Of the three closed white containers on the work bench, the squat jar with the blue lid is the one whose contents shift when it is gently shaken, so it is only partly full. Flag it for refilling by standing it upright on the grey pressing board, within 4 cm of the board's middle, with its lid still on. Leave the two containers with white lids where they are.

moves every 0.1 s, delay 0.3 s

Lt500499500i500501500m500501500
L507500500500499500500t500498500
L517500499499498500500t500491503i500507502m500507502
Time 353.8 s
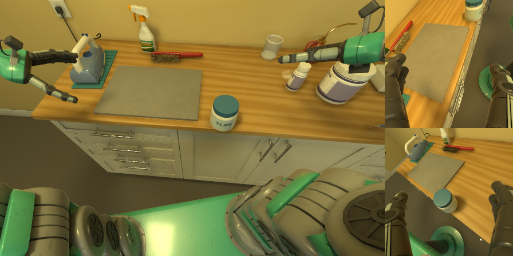C556 R568566348438553558577530556126t500425646i512574647m488574647e581509256 L412584352575558532523523405126t500575645i512426647m488426647e375526271

L530500497498496501500t500498500i500503500m500503500
L541500496497494501500t500493502i500506502m500506502
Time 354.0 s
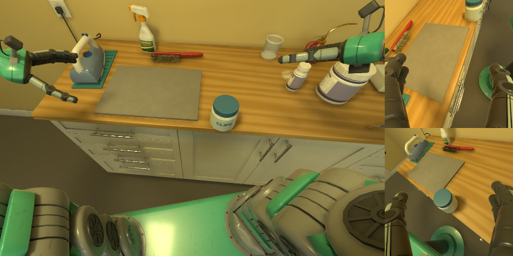C556 R568566349438553558577530556126t500425646i512574647m488574647e581509256 L415584352574559532524522405126t500573646i512427647m488427647e376526271

L549501495496493501500t500484503i500512503m500512503
L553502495495491501500t500499500i500501500m500501500
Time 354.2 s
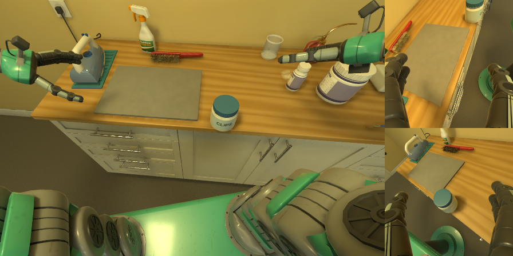C556 R568566349438553558577530556126t500425646i512574647m488574647e581509256 L422584352573560534527521406122t500570647i512431647m488431647e379524269

L555502495495490502500t500494501i500505501m500505501
L556504495495490502500t500511496i500493497m500493497
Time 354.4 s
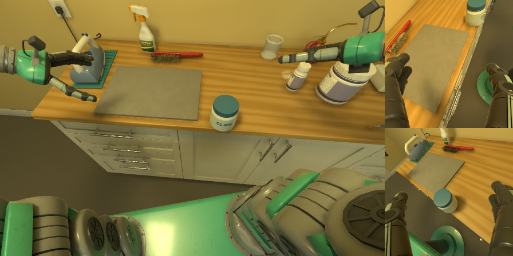C556 R568566349438553558577530556126t500425646i512574647m488574647e581509256 L430585351571561535530519407114t500565648i512434649m488434649e386522267

L556505495495490501500t500508497
L555505495495490501500i500494498m500494498
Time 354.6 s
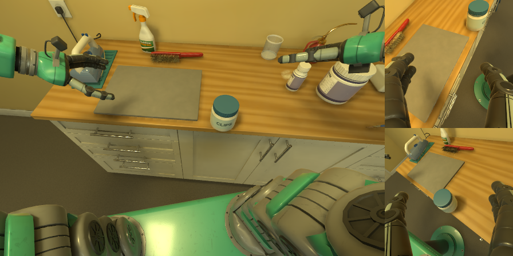C556 R568566349438553558577530556126t500425646i512574647m488574647e581509256 L445586350566564538538515409109t500562648i512436649m488436649e395518265

L556506495495490502500
L555507496496490502500
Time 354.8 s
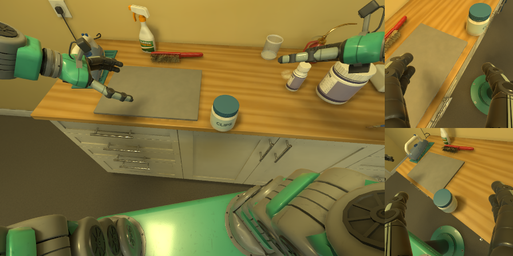C556 R568566349438553558577530556126t500425646i512574647m488574647e581509256 L457587349563567541545512412120t500569646i512432647m488432647e404515263

L551508495496491501500e549490499
L546507496496491501500
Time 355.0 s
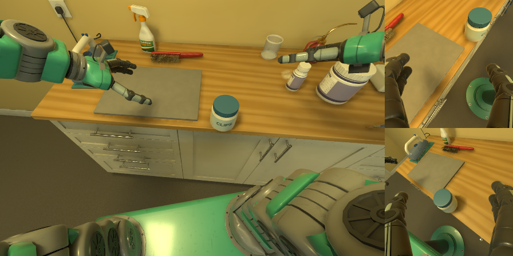C556 R568566349438553558577530556126t500425646i512574647m488574647e581509256 L466588348559569542550510414123t500571645i512430647m488431647e415512263

L543507498497492501500
L544508497497492501500
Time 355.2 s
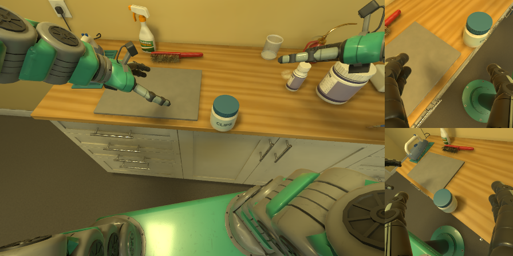C556 R568566349438553558577530556126t500425646i512574647m488574647e581509256 L478590347556571543555507417124t500571645i512430647m488430647e425510263

L544509498496492501500
L545511498496492501500
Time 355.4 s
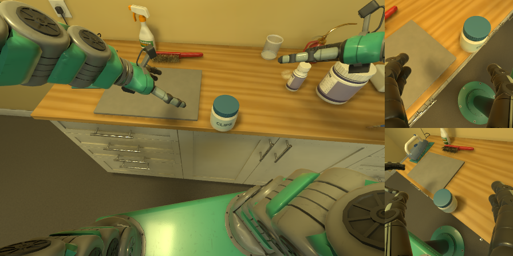C556 R568566349438553558577530556126t500425646i512574647m488574647e581509256 L487592346552573545560506420124t500571645i512430647m488430647e435509263

L547514499496491501500
L548515500496491501500
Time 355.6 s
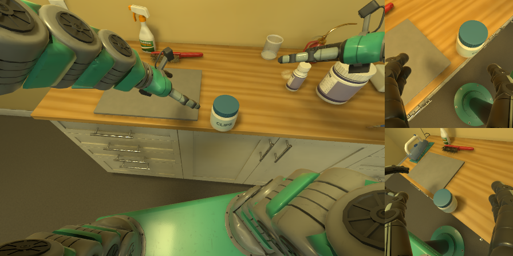C556 R568566349438553558577530556126t500425646i512574647m488574647e581509256 L496594346549575546565504424124t500571645i512430647m488430647e445508263

L547518501497492501500
L540521501498494501500
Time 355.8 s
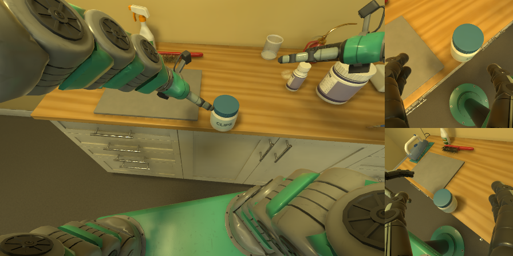C556 R568566349438553558577530556126t500425646i512574647m488574647e581509256 L508598346543577546571502430124t500571645i512430647m488430647e457509264

L527520502498496500500
L514516502498497500500
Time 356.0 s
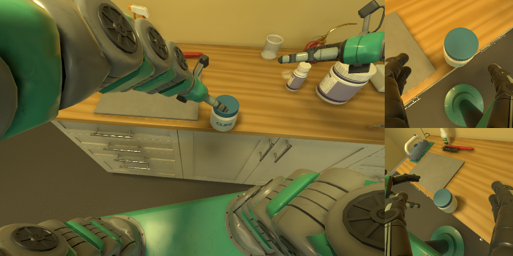C556 R568566349438553558577530556126t500425646i512574647m488574647e581509256 L516601346541579546574501433124t500571645i512430647m488430647e470511264

L506509501
L502503500
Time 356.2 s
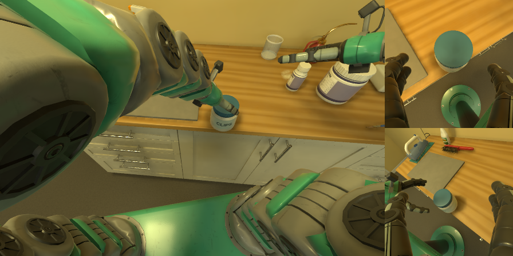C556 R568566349438553558577530556126t500425646i512574647m488574647e581509256 L523606347538580546577500436124t500571645i512430647m488430647e477514265

hold
hold
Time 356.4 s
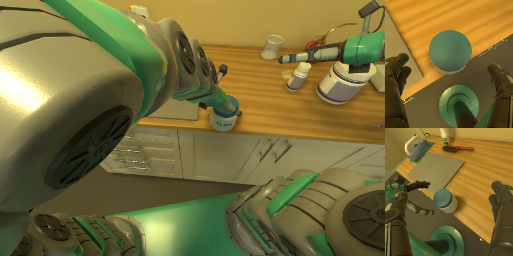C556 R568566349438553558577530556126t500425646i512574647m488574647e581509256 L524607347538580546578500437124t500571645i512430647m488430647e479515266

L503509503
L507519507
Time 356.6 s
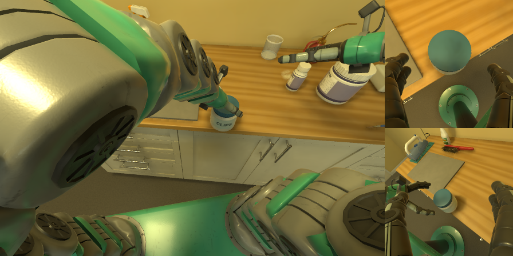C556 R568566349438553558577530556126t500425646i512574647m488574647e581509256 L524607347538580546577500437124t500571645i512430647m488430647e479515266

L509526510
L510529511
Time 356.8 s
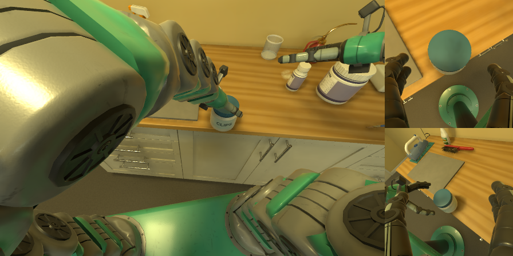C556 R568566349438553558577530556126t500425646i512574647m488574647e581509256 L525610348538580546577500437124t500571645i512430647m488430647e479515268

L510529511
L509526509
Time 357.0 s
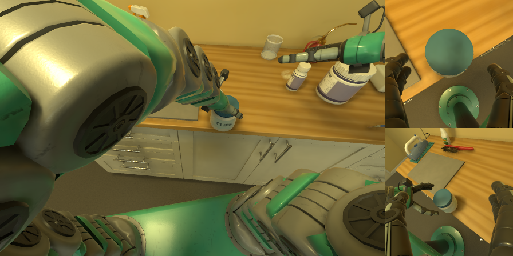C556 R568566349438553558577530556126t500425646i512574647m488574647e581509256 L526616350538580546577500437124t500571645i512430647m488430647e480517274

L506520508
L505515506
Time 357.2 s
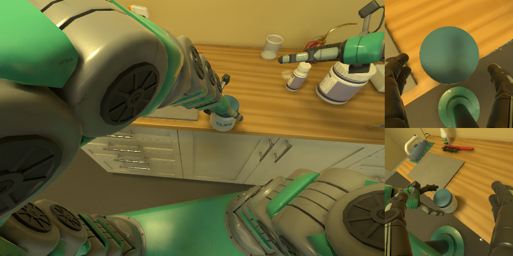C556 R568566349438553558577530556126t500425646i512574647m488574647e581509256 L529622352538581546577500437124t500571645i512430647m488430647e481520281

L503507504
hold
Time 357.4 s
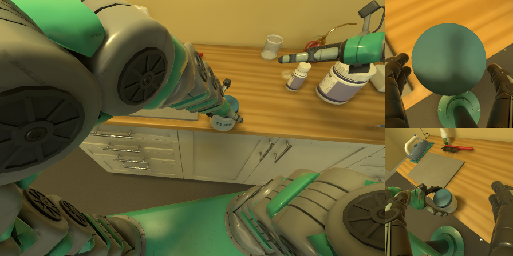C556 R568566349438553558577530556126t500425646i512574647m488574647e581509256 L530627354538581546577500437124t500571645i512430647m488430647e481522287

hold
hold
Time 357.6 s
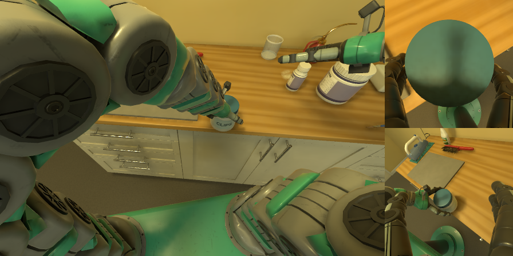C556 R568566349438553558577530556126t500425646i512574647m488574647e581509256 L530628354538580546577500437124t500571645i512430647m488430647e482523289

L500500500
Lt500493500i500505500m500505500
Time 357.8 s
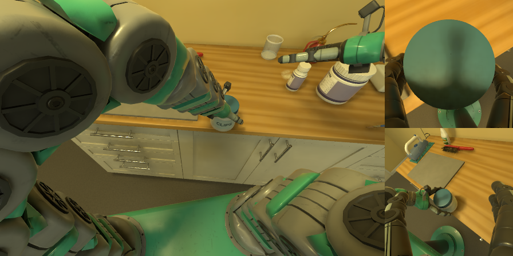C556 R568566349438553558577530556126t500425646i512574647m488574647e581509256 L530628354538580546577500437124t500571645i512430647m488430647e481523289

Lt500488500i500511500m500511500
Lt500488500i500511500m500511500
Lt500492500i500511500m500511500
Lt500494500i500511500m500511500
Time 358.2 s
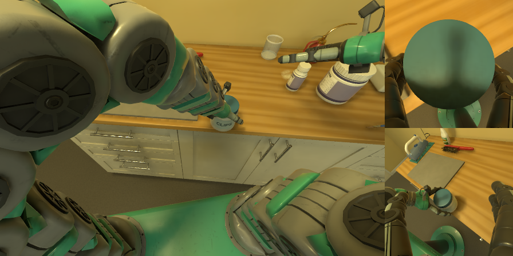C556 R568566349438553558577530556126t500425646i512574647m488574647e581509256 L530628354538580546577500437117t500567645i512433647m488433647e481523289

Lt500496500i500511500m500511500
Lt500501500i500504500m500499500
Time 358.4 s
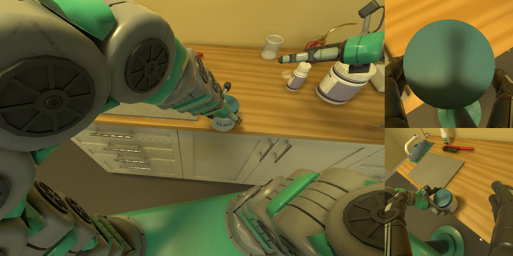C556 R568566349438553558577530556126t500425646i512574647m488574647e581509256 L530628354538580546577500437101t500559645i512441647m488441647e481523289

Lt500494502i500504501m500505501
Lt500481502i500512501m500513501
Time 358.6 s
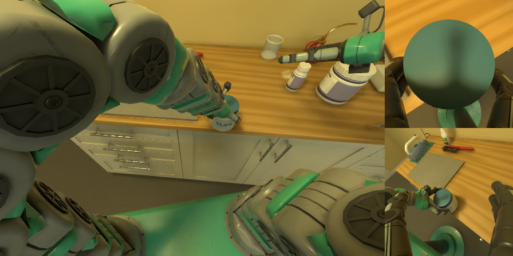C556 R568566349438553558577530556126t500425646i512574647m488574647e581509256 L530628354538580546577500437094t500557646i512447647m488446647e481523289

Lt500472501i500519500m500522500
L500496500i500519499
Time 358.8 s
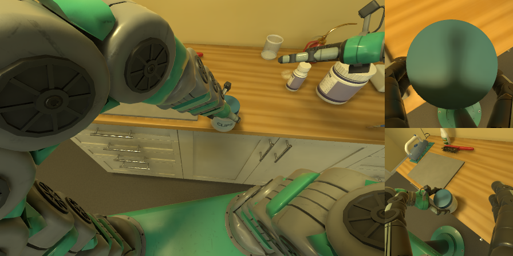C556 R568566349438553558577530556126t500425646i512574647m488574647e581509256 L530628354538580546577500437094t500559646i512448647m488447647e481523289

L500490500t500469497i500524498m500525498
L499482501
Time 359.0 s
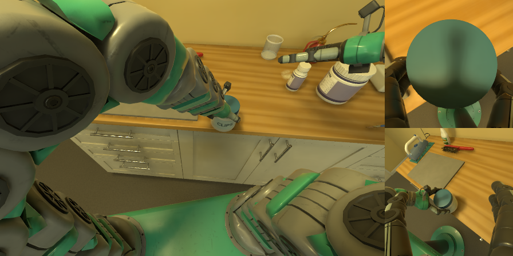C556 R568566349438553558577530556126t500425646i512574647m488574647e581509256 L530628354538580546577500437091t500557646i512449647m488448647e481523289

L496477503
L494477503
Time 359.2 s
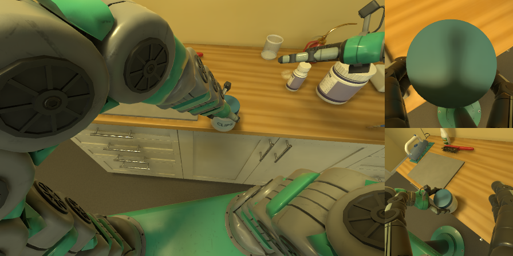C556 R568566349438553558577530556126t500425646i512574647m488574647e581509256 L530626354538580546577500437090t500556647i512449647m488449647e482522287

L494482503500500500500
L495489503
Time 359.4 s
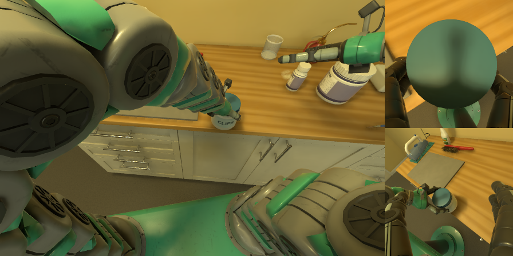C556 R568566349438553558577530556126t500425646i512574647m488574647e581509256 L530620355538580546577500437090t500556646i512449647m488449647e482520283

hold
hold
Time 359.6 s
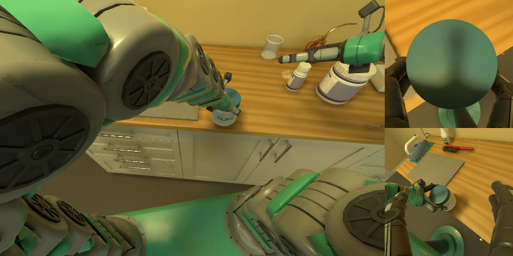C556 R568566349438553558577530556126t500425646i512574647m488574647e581509256 L528616355538580547577500437090t500556646i512449647m488449647e482518280

hold
L492498505
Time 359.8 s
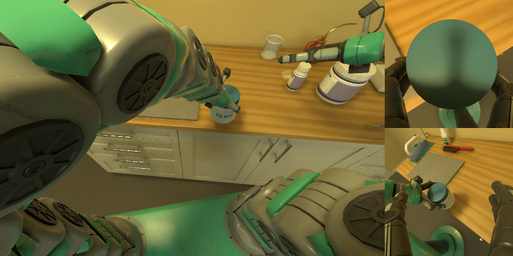C556 R568566349438553558577530556126t500425646i512574647m488574647e581509256 L528615356538580546577500437090t500556646i512449647m488449647e482518280

L482497511500499500500
L471496517500497500500
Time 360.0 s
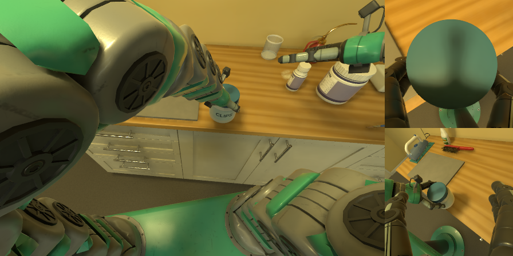C556 R568566349438553558577530556126t500425646i512574647m488574647e581509256 L528615356538580546577500437090t500556646i512449647m488449647e482518280

L463495522500496500500
L458495525500497500500
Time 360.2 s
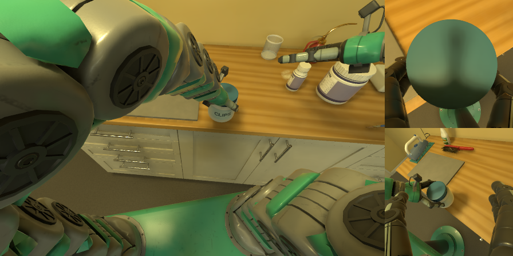C556 R568566349438553558577530556126t500425646i512574647m488574647e581509256 L522615359537580547578500438090t500556646i512449647m488449647e479517282

L456496526500497500500
L454497526500496500500
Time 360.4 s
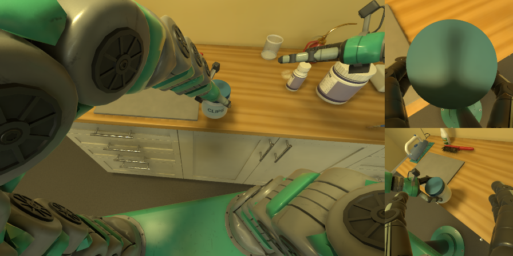C556 R568566348438553558577530556126t500425646i512574647m488574647e581509256 L514613364536580548580500440090t500556646i512449647m488449647e474517285

L454498526501496500500
L454499526501496500500
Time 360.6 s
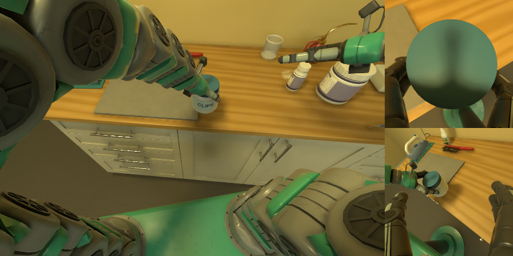C556 R568566348438553558577530556126t500425646i512574647m488574647e581509256 L504613370536580548581499441090t500556646i512449647m488449647e467516289

L454501527500496501500
L455503527500496501500
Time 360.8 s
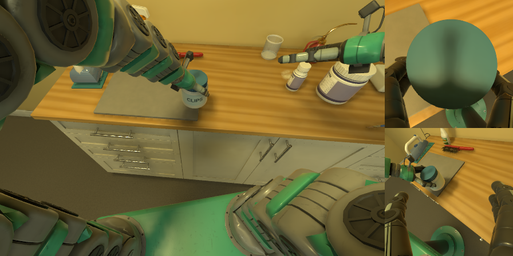C556 R568566348438553558577530556126t500425646i512574647m488574647e581509256 L494612376534580550583500444090t500556646i512449647m488449647e460516294

L455504526500496500500
L454504526500496500500
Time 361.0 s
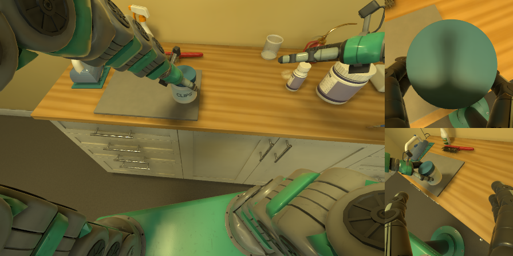C556 R568566349438553558577530556126t500425646i512574647m488574647e581509256 L484612382533580550584500446090t500556646i512449647m488449647e454516298

L454505526501496501500
L458510525501497501500
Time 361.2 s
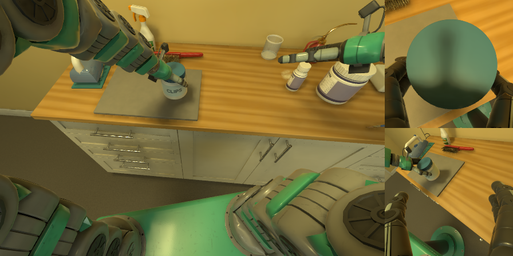C556 R568566349438553558577530556126t500425646i512574647m488574647e581509256 L477613386532580551585499448090t500556646i512449647m488449647e447517303

L463516521500497500500
L474518514
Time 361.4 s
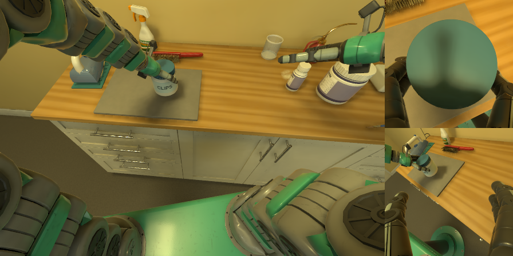C556 R568566348438553558577530556126t500425646i512574647m488574647e581509256 L466614392530580552587500450090t500556646i512449647m488449647e441518307

L486518508
L494516504
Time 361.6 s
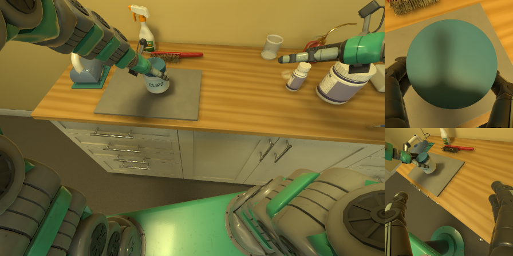C556 R568566348438553558577530556126t500425646i512574647m488574647e581509256 L458618397529580552588499452090t500556646i512449647m488449647e435521313

L498512501
hold
